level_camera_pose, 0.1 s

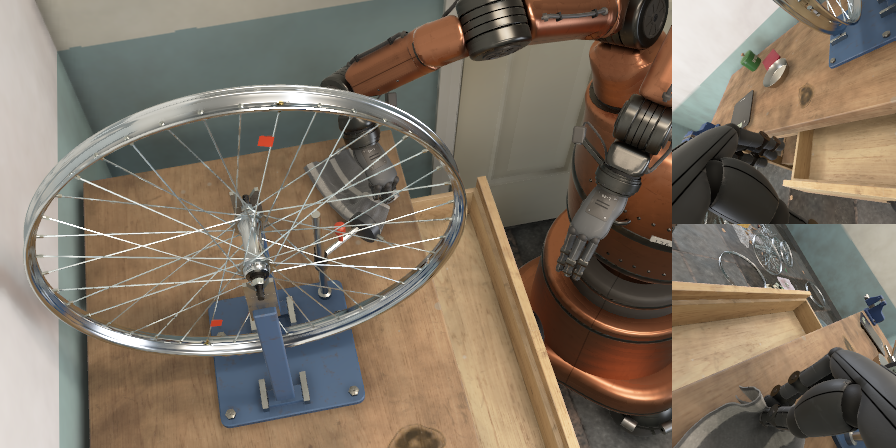R 27 1303 925, 0 100 1, 48 1 -88, 0, tips 12 32 106, 18 42 105, 7 44 106, -9 34 51. L 319 1155 713, 0 100 0, 57 0 82, 81, tips 13 10 103, 18 -89 104, 3 -89 105, -11 -90 102. Camera 2245, -4 83 55, 100 5 0
R507826481500600501548501412000t500500500i500500500m500500500r500500500 L580789428500600500557500582081t500500500i500500500m500500500r500500500

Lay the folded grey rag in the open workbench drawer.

R507825481t503523491i499490496m498491495r500501498
